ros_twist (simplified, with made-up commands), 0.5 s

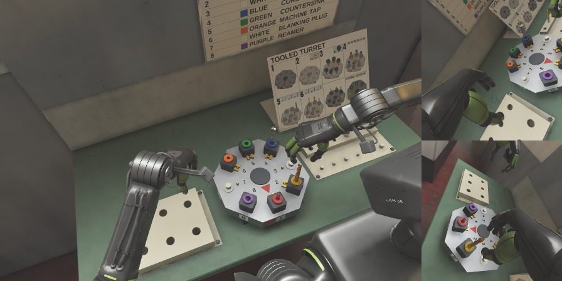R 337 -12 233, 3 8 -100, 39 92 9, 37, tips 15 20 125, 24 73 125, 6 73 125, -10 40 65, -22 40 58. L 380 314 276, 0 0 -100, -86 51 0, 58, tips 15 -10 125, 24 -83 126, 6 -83 125, -10 -40 66, -21 -40 59. Base. Camera -42 339 929, 61 -15 -78, -34 -93 -10

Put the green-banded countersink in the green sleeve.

right_twist: {linear: {x: 0.060, y: -0.181, z: -0.019}, angular: {x: 0.00, y: 0.00, z: -0.45}}
right_gripper: {position: 0.038}
right_thumb: {thumb_x: 0.000, thumb_y: 0.000, thumb_z: 0.000}
right_index: {index_x: 0.000, index_y: 0.000, index_z: 0.000}
right_middle: {middle_x: 0.000, middle_y: 0.000, middle_z: 0.000}
right_ring: {ring_x: 0.000, ring_y: 0.000, ring_z: 0.000}
right_little: {little_x: 0.001, little_y: -0.001, little_z: 0.002}
left_twist: {linear: {x: 0.000, y: -0.001, z: 0.000}, angular: {x: 0.00, y: 0.00, z: 0.00}}
left_gripper: {position: 0.058}
left_thumb: {thumb_x: 0.000, thumb_y: 0.000, thumb_z: 0.000}
left_index: {index_x: 0.000, index_y: 0.000, index_z: 0.000}
left_middle: {middle_x: 0.000, middle_y: 0.000, middle_z: 0.000}
left_ring: {ring_x: 0.000, ring_y: 0.000, ring_z: 0.000}
left_little: {little_x: 0.000, little_y: 0.000, little_z: 0.000}
cmd_vel: {linear: {x: 0.000, y: 0.000}, angular: {z: 0.000}}
